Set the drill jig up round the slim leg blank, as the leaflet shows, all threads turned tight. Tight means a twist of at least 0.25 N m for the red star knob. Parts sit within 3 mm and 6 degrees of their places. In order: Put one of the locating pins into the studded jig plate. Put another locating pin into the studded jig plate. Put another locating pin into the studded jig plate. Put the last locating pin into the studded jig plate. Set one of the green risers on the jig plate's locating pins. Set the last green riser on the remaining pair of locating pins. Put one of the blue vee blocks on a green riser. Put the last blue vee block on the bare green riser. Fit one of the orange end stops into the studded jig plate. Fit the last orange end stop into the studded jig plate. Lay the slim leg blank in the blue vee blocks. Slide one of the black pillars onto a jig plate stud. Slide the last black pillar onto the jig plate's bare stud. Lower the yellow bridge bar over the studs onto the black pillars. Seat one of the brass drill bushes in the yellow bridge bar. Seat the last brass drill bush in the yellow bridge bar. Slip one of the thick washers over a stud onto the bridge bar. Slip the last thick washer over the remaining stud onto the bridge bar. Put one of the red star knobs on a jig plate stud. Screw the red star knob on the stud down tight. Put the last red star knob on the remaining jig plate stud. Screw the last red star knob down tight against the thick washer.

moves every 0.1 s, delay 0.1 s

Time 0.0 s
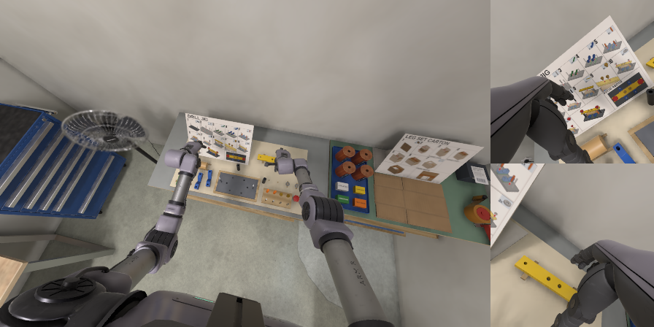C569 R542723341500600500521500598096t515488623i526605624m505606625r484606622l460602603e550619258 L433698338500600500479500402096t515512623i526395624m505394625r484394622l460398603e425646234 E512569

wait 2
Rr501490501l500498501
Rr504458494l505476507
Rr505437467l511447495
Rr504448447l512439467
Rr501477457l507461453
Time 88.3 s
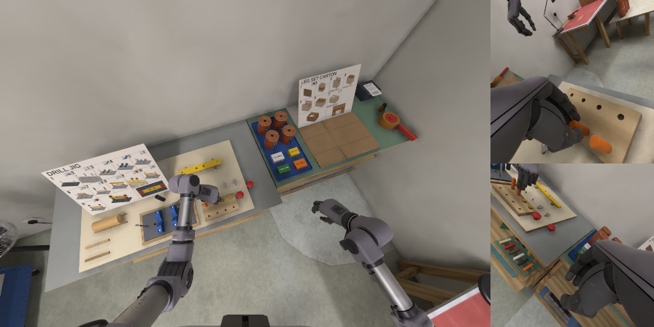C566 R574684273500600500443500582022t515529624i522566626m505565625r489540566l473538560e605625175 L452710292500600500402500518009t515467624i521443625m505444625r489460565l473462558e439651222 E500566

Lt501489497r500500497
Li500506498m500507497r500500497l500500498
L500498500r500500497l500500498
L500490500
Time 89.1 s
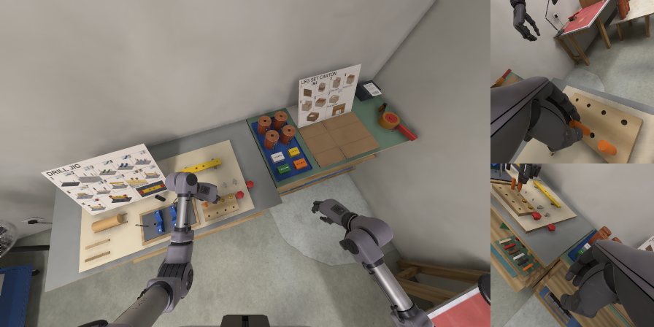C566 R574684273500600500443500582022t515529624i522566626m505565625r489540566l473538560e605625175 L452698292500600500402500518008t515467624i521443625m505444625r488459557l473461553e439651221 E500566

L473473477500505500500t501486496i499507498l500499498
L462487468499506500500t502484494i499508497m500508496r500499499
L456498466499507500500t502484495
L450504469499507500500
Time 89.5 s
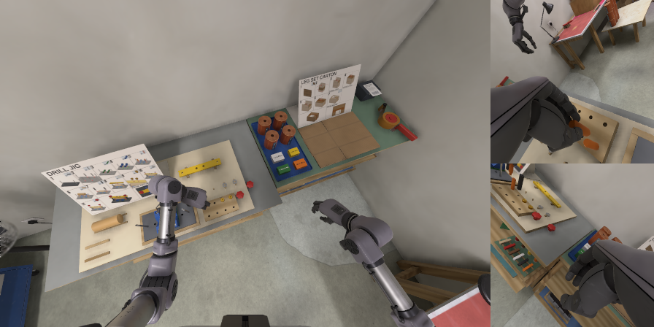C566 R574684273500600500443500582022t515529624i522566626m505565625r489540566l473538560e605625175 L440691282500600500403499525008t515466624i521443625m505444625r488458556l472460551e428652215 E500566

L447505476500507499500
L444505483500508499500t501490497i500505498m500506497
L443505488500508500500
L443505490500507500500
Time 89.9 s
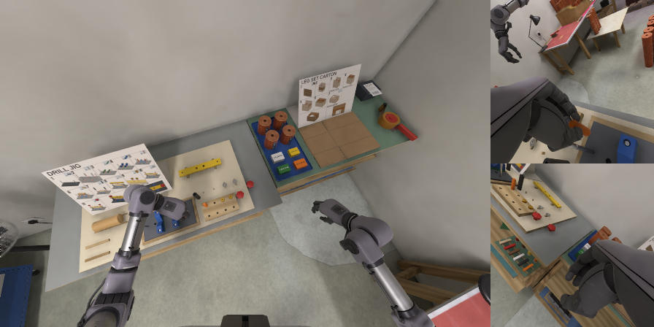C566 R574684273500600500443500582022t515529624i522566626m505565625r489540566l473538560e605624175 L418693273500600500407500536008t515466624i521443625m505444625r488457556l472460551e401644206 E500566

L443504490499507500500
L443504491500507500500
L445505492500507500500
L447511491500507501500
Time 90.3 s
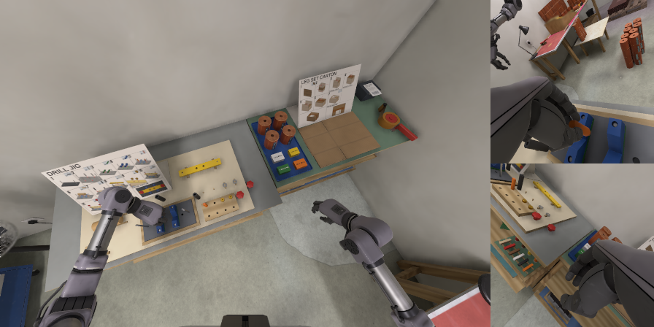C566 R574684273500600500443500582022t515529624i522566626m505565625r489540566l473538560e605624175 L394695269500600500411500545008t515466624i521443625m505444625r488457556l472460551e382633205 E500566

L455517493500506501500t501488496
L472523495t501487496i500506498m500507497
L489523498t501485495i499507498m500508497
L498517499m500508496
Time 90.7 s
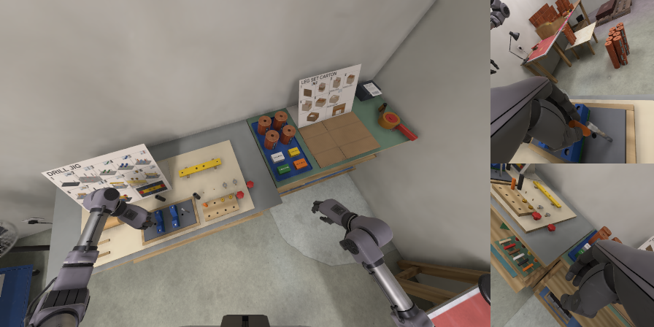C566 R574684273500600500443500582022t515529624i522566626m505565625r489540566l473538560e605625175 L378704267500600500414501551008t515466624i521443625m505444625r488457556l472460551e380631210 E500566

L500508500
Lt501487496i500506498m500507497
Lt501490497i500505498m500506497
hold
L500500500500501500500
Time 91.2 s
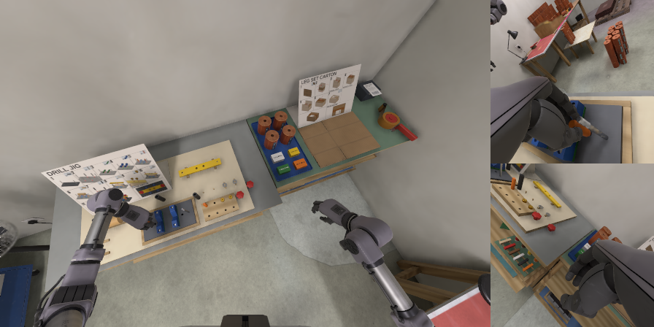C566 R574684273500600500443500582022t515529624i522566626m505565625r489540566l473538560e605625175 L378706267500600500414500551008t515466624i521443625m505444625r488457556l472460551e382632211 E500566

hold
hold
L501501500
L502502500
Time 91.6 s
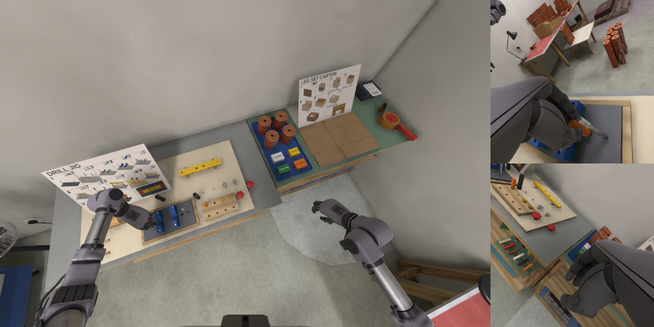C566 R574684273500600500443500582022t515529624i522566626m505565625r489540566l473538560e605625175 L378706267500600500414500551008t515467624i521443625m505444625r488457556l472460551e382632211 E500566

L503503501501500500500
L502503501
L501505500
L501507500
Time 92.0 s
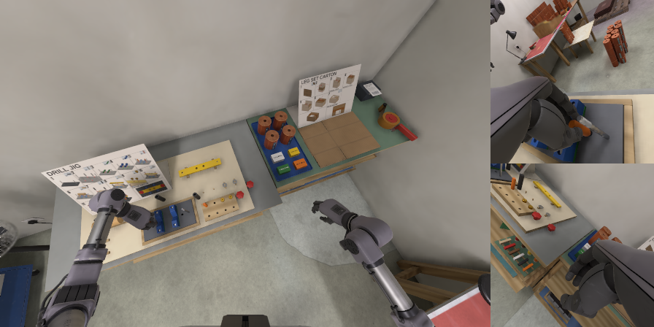C566 R574684273500600500443500582022t515529624i522566626m505565625r489540566l473538560e605625175 L378707267500600501414499551008t515467624i521443625m505444625r488457556l472460551e383633211 E500566

L501505500
hold
hold
hold
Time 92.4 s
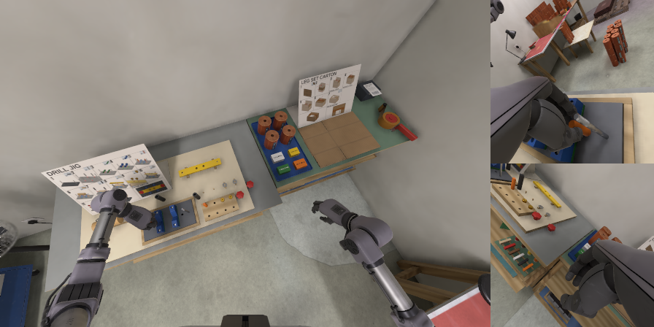C566 R574684273500600500443500582022t515529624i522566626m505565625r489540566l473538560e605625175 L379709267500600501414499551008t515467624i521443625m505444625r488457556l472460551e384634211 E500566

L500503500
L499505500t501492498i500504499m500504498
L500504500t500497499i500501499m500502499
Lt500501500i500499500m500499500
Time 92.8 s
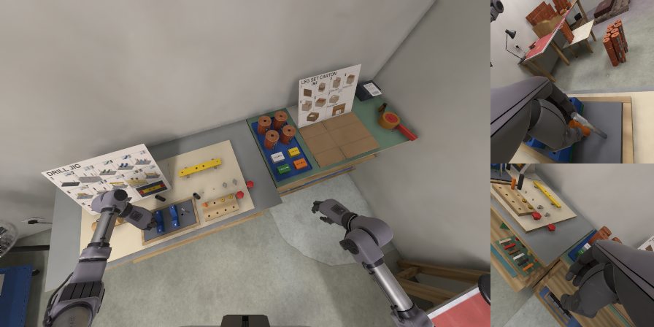C566 R574684273500600500443500582022t515529624i522566626m505565625r489540566l473538560e605625175 L379710267500600501414499551009t515467624i521443625m505443625r488457556l472460551e385634212 E500566

hold
Lt500501500i500499500m500499500
Lt500501500i500499500m500499500
Lt500503500i500497500m500497500
Lt500507500i501492500m500490500r500501503l500501502
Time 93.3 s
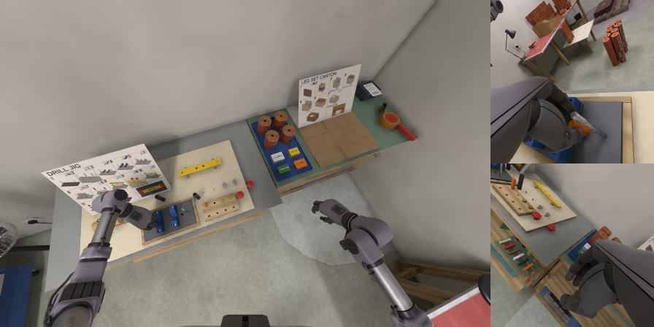C566 R574684273500600500443500582022t515529624i522566626m505565625r489540566l473538560e605625175 L379710267500600501414499551012t515469624i521441625m505442625r488457556l472460551e385634212 E500566

Lt500507500i501491500m500490500r500502506l500501504
Lt500504500m500493500r500503507l500501504
Lr500501506l500501505
L500495500r500500504l500501504
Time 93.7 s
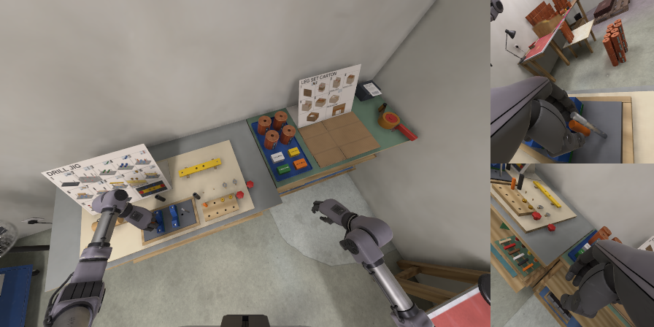C566 R574684273500600500443500582022t515529624i522566626m505565625r489540566l473538560e605625175 L379710267500600501414499551028t515475624i522432625m505432625r489460562l473461555e385634212 E500566

L500485500r500500503l500501503
L503477501500498500500l500501502
L510473502500495500500
L521479503500491499500
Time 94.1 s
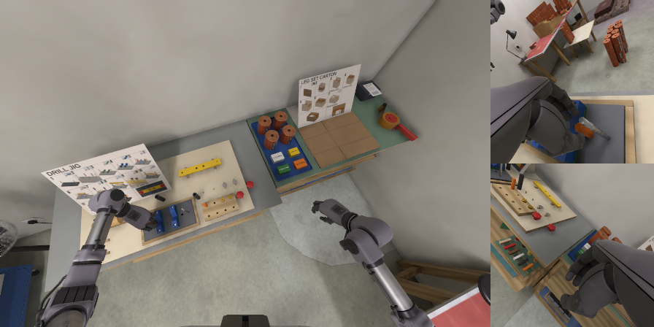C566 R574684273500600500443500582022t515529624i522566626m505565625r489540566l473538560e605625175 L379705267500600501414499551029t515475624i522432625m505432625r489460566l473462559e381632209 E500566

L532488504500486499500
L538496504500483499500
L541499505500482499500
L542500506500481499500
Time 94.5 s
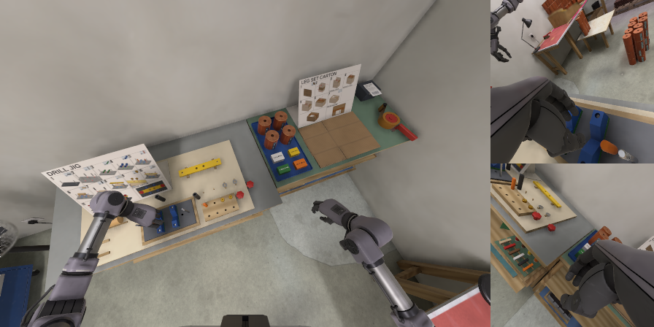C566 R574684273500600500443500582022t515529624i522566626m505565625r489540566l473538560e605625175 L393699269500600501405499531029t515475624i522432625m505432625r489460566l473463559e380630202 E500566

L541500506500482500500
L541500505500482500500
L541500505500482499500
L540500507500482499500
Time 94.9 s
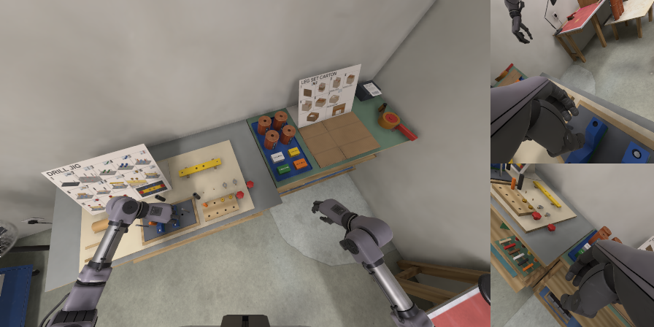C566 R574684273500600500443500582022t515529624i522566626m505565625r489540566l473538560e605625175 L409699271499600500400499508029t515475624i522432625m505432625r489460566l473463559e386634197 E500566

L540499510500481500500
L538499514500482500500
L536500519501482500500
L535500525501482500500
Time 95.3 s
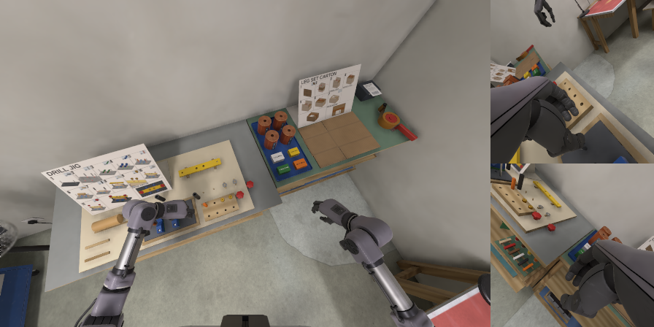C566 R574684273500600500443500582022t515529624i522566626m505565625r489540566l473538560e605625175 L425699274500600500402500481029t515475624i522432625m505432625r489460566l473463559e400643193 E500566

L532500529500482500500
L527500527500484500500
L521500522500488500500
L513501513500493500500
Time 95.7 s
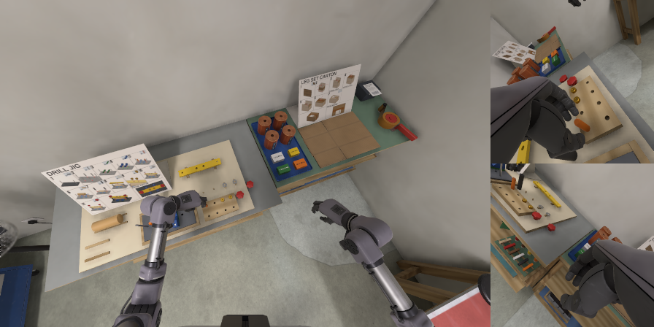C566 R574684273500600500443500582022t515529624i522566626m505565625r489540566l473538560e605625175 L439699286500600500410500456029t515475624i522432625m505432625r489460566l473463559e422651198 E500566

L505502506
L501503501
hold
hold
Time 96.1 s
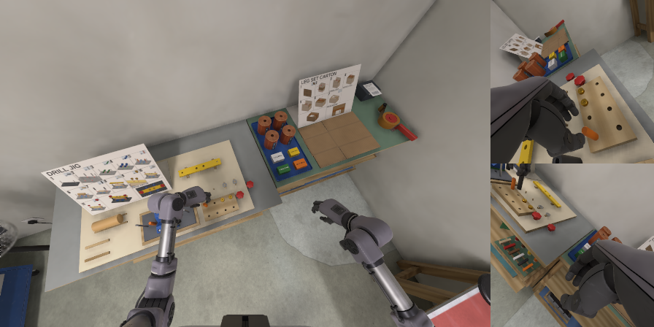C566 R574684273500600500443500582022t515529624i522566626m505565625r489540566l473538560e605625175 L442700289500600500413500451029t515475624i522432625m505432625r489460566l473463559e428652200 E500566

hold
L499505500
L499512500
L500517500
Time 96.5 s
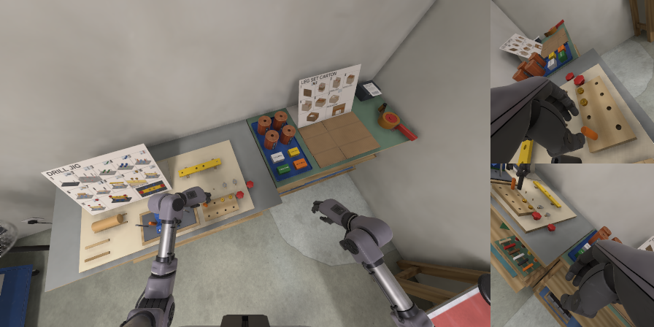C566 R574684273500600500443500582022t515529624i522566626m505565625r489540566l473538560e605625175 L442701289500600500413500451029t515475624i522432625m505432625r489460566l473463559e428652200 E500566

L501518500t500499500i500501500m500502500
L500516500t500495500i500504500m500505500
L500513500m500505500
L500507500t500496500i500504500m500505500
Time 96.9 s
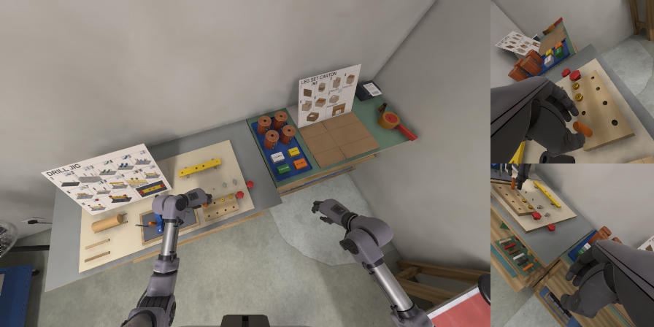C566 R574684273500600500443500582022t515529624i522566626m505565625r489540566l473538560e605625175 L442708289500600500413500451026t515474624i522433625m505433625r489460566l473463559e429652201 E500566

Lt500496500i500504500m500505500
Li500504500m500505500
Lt500496500i500504500m500505500
Lt500496500i500504500m500506500
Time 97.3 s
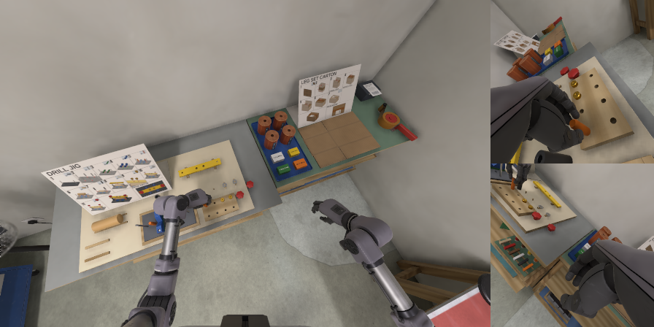C566 R574684273500600500443500582022t515529624i522566626m505565625r489540566l473538560e605625175 L442709289500600500413500451015t515469624i522438625m505440626r489460566l473463559e429652201 E500566

Lt500496500i500504500m500506500
Lt500501500i500505500m500501499
Lt501495498i500501499m500503498
Lt501488496i500503498m500505497r500499498l500499498
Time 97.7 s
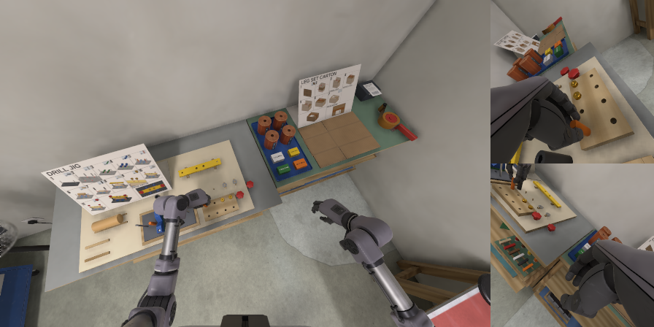C566 R574684273500600500443500582022t515529624i522566626m505565625r489540566l473538560e605625175 L442709289500600500413500451010t515468625i521442626m505444626r489460566l473463559e429652201 E500566

Lt502483495i500505498m500507497r500500497l500500497
Lt501487496i500505498m500506497
Lt501489497r500500497l500500498
Li500506498r500500497l500500498
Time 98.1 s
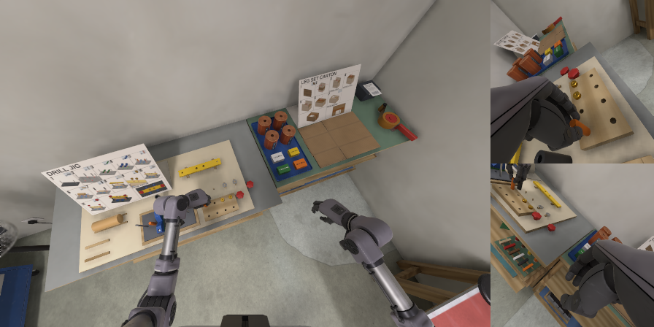C566 R574684273500600500443500582022t515529624i522566626m505565625r489540566l473538560e605625175 L442709289500600500413500451008t515465624i521441625m505444625r489460563l473463557e429652201 E500566

Ll500500498
L500499500r500500497l500500498
L500491500
L499482500500499500500r500499497l500499498
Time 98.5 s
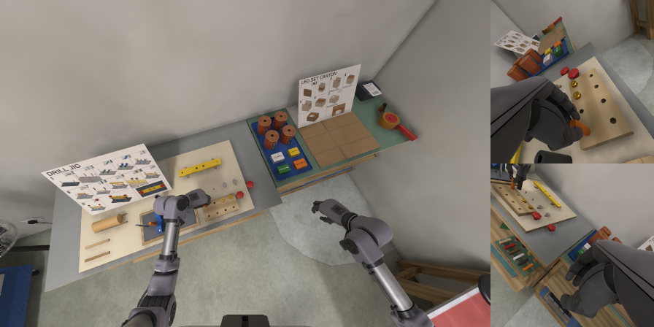C566 R574684273500600500443500582022t515529624i522566626m505565625r489540566l473538560e605625175 L442709289500600500413500451008t515466624i521441625m505444625r489460560l473463555e429652201 E500566

L495478500501496500500
L489479501500491500500
L483483501500486500500r500499499l500499498
L479487502500482500500
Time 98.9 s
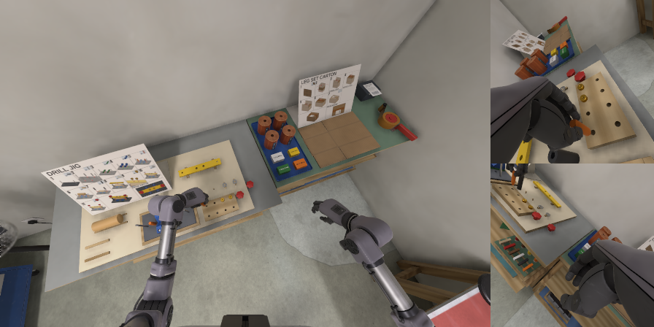C566 R574684273500600500443500582022t515529624i522566626m505565625r489540566l473538560e605625175 L440701289500600500416500446008t515466624i521441625m505444625r488459557l473462553e426651198 E500566

L476489501500480500500
L476489501500480500500t500489497r500499499l500499499
L477489502500480500500
L477489502500480500500
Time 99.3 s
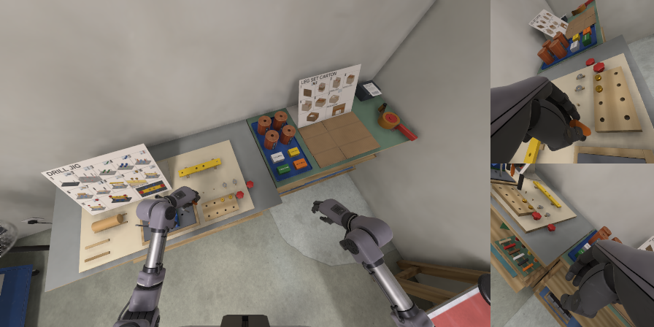C566 R574684273500600500443500582022t515529624i522566626m505565625r489540566l473538560e605625175 L429695290500600500437500422008t515466624i521442625m505444625r488458556l472460551e417649192 E500566

L477489500500480500500
L479490498500480501500
L481490493500480501500
L482489489501480500500t501487495m500507497
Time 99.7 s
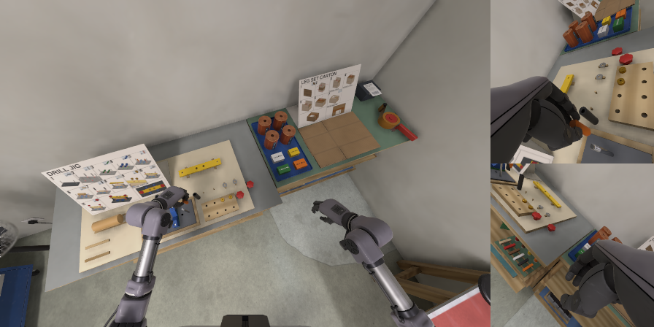C566 R573684273500600500443500582022t515529624i522566626m505565625r489540566l473538560e605625175 L421691290500600500459500409008t514466624i521442625m505444625r488457556l472460550e412647188 E500566

L483490482500480500500t502486495i500506498
L486493478500481500500i499507498
L490501478500484500500t502484495i499508497m500508496
L492512482500487500500
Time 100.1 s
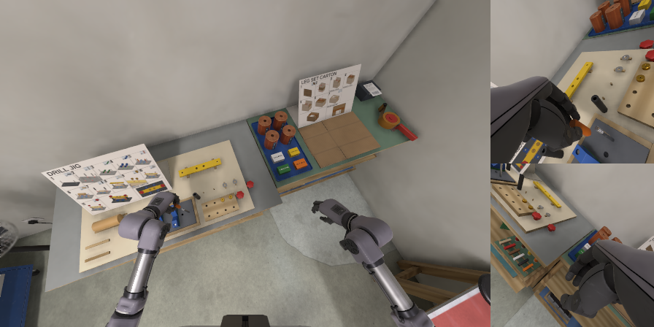C566 R574684273500600500443500582022t515529624i522566626m505565625r489540566l473538560e605625175 L414687283500600500487500401008t515465624i521441625m505444625r488457556l472460550e409643178 E500566

L495527490
L498538496500497501500
L500537499
L501529500
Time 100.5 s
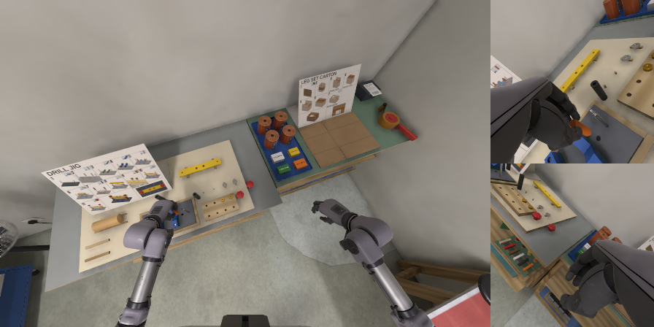C566 R574684273500600500443500582022t515529624i522566626m505565625r489540566l473538560e605625175 L411697278500600500499500400008t515465624i521442625m505444625r488457556l472460550e414642173 E500566

L500518500
L500508500
hold
hold
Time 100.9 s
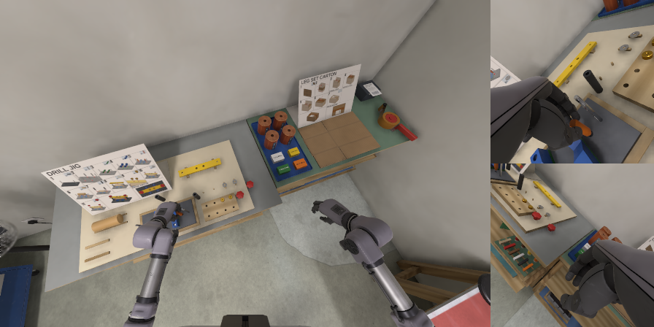C566 R574684273500600500443500582022t515529624i522566626m505565625r489540566l473538560e605625175 L412706278500600500499500400008t515465624i521442625m505444625r488457556l472460550e418644174 E500566

hold
L499500501
L499501501
L500503501
L500504501
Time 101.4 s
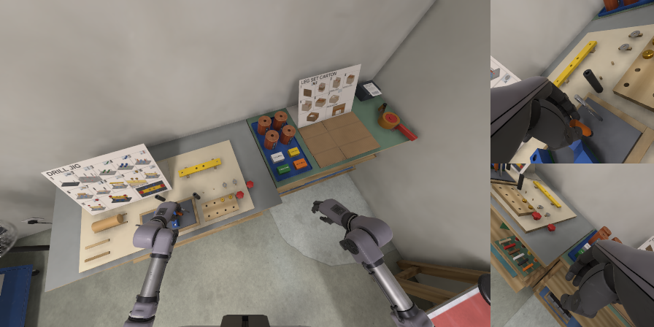C566 R574684273500600500443500582022t515529624i522566626m505565625r489540566l473538560e605625175 L411706278500600500499500400008t515465624i521442625m505444625r488457556l472460550e417644175 E500566

L500505500
L500506500
hold
hold
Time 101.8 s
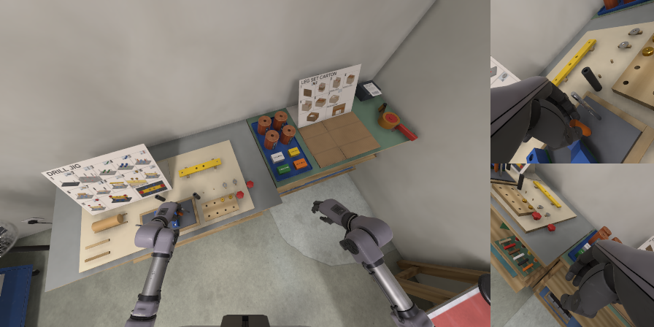C566 R574684273500600500443500582022t515529624i522566626m505565625r489540566l473538560e605625175 L411709278500600500499500400008t515465624i521442625m505444625r488457556l472460550e418644175 E500566

hold
L500503500
L500506500t501488496i500506498m500506497
Lt500496499i500502499m500502499
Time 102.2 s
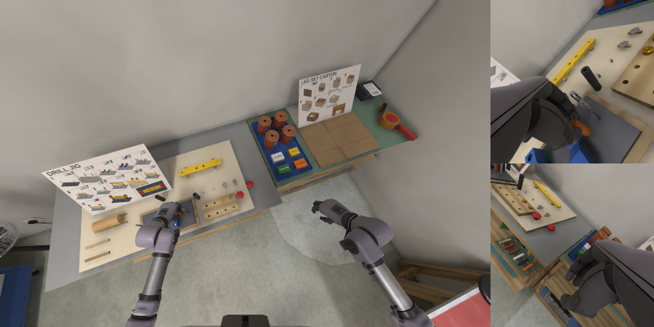C566 R574684273500600500443500582022t515529624i522566626m505565625r489540566l473538560e605625175 L412710279500600500499500400008t515465624i521442625m505444625r488457556l472460550e419645176 E500566

Lt500501500i500499500m500499500
hold
Lt500501500i500499500m500499500
Li500499500
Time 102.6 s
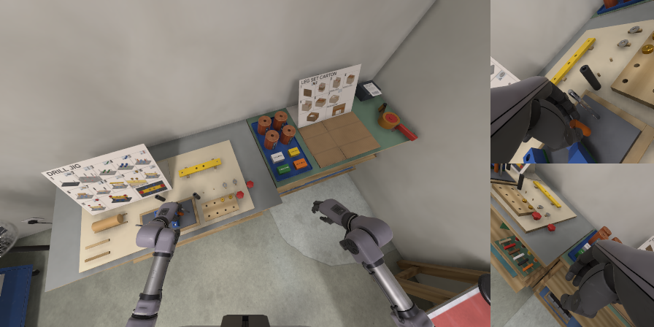C566 R574684273500600500443500582022t515529624i522566626m505565625r489540566l473538560e605625175 L412710279500600500499500400011t515467624i522440625m505442626r488457556l472460550e419645176 E500566

Lt500503500i500497500m500497500
Lt500507500i501494500m500491499r500501503l500501503
Lt500508500i501492500m500489499r500502506l500501504
Lt500505500i501495500m500492500r500503507l500501505
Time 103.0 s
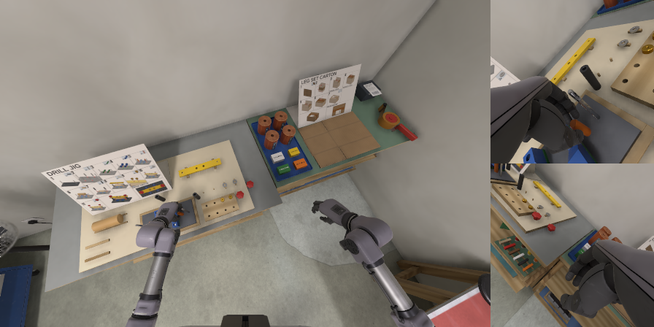C566 R574684273500600500443500582022t515529624i522566626m505565625r489540566l473538560e605625175 L411710279500600500499500400024t515473624i522434625m505434625r488459558l473461553e419645176 E500566

Li500497500r500501506l500501505
L500496500r500500504l500501504
L499485500r500500503l500501503
L491478503t500502500i500497500m500498500l500501502
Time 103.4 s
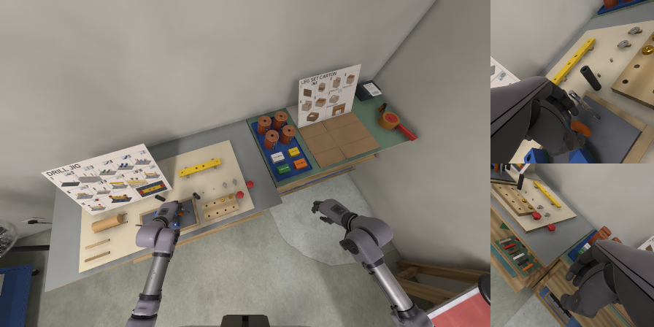C566 R574684273500600500443500582022t515529624i522566626m505565625r489540566l473538560e605625175 L411709279500600500499500400029t515475624i522432625m505431625r489460564l473462558e419645175 E500566

L472478509500498499500t500506500i501494500m500494500
L455483515500496500500t500509500i501491500m500491500l500500501
L445486519500496500500t500511500i501489500m500489500
L446490519500496500500t500512500i501489500m500489500
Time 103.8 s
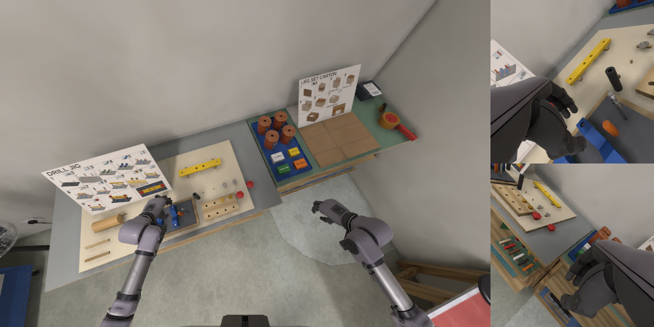C566 R573684273500600500443500582022t515529624i522566626m505565625r489540566l473538560e605624175 L398700283500600500503500400043t515482624i523424625m505424625r489460566l473463559e404640177 E500566

L444490519500495500500t500509500i501491500m500492500
L443491519500495500500m500495500
L445491518500496500500
L445491518500496501500
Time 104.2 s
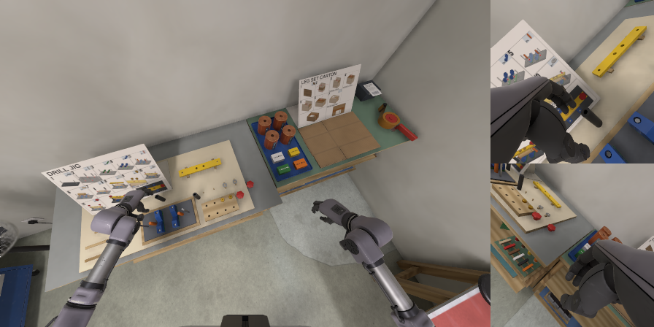C566 R574684273500600500443500582022t515529624i522566626m505565625r489540566l473538560e605624175 L375697291501600500509500400063t514492624i524414625m505414625r489460566l473462560e382629186 E500566

L447491518500495501500
L451492517500495500500
L462493513
L476496508500498501500
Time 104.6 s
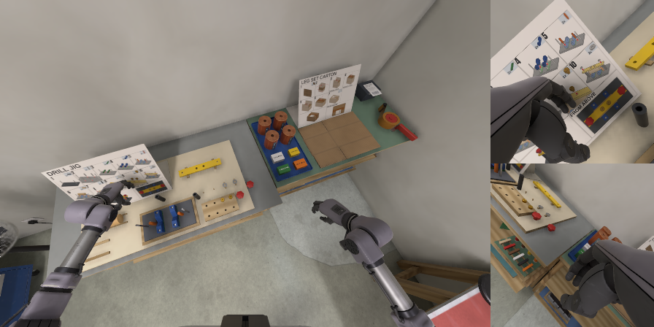C566 R574684273500600500443500582022t515529624i522566626m505565625r489540566l473538560e605625175 L353693298501600500515500401063t514492624i524414625m505414625r489460566l473462560e372622197 E500566

L489498503
hold
hold
hold
